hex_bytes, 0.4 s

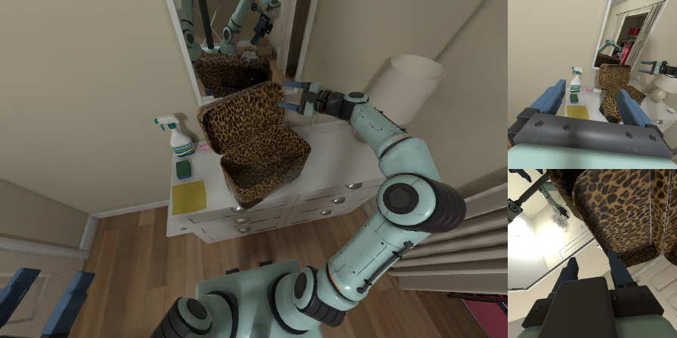R 107 364 545, -77 22 60, -9 89 -44, 58. L -330 337 2, 5 7 100, 100 -7 -5, 94. Camera 788, 0 84 54, 100 0 0

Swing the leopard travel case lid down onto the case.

8A17CFB0B6F57D7551620800800800800800800000
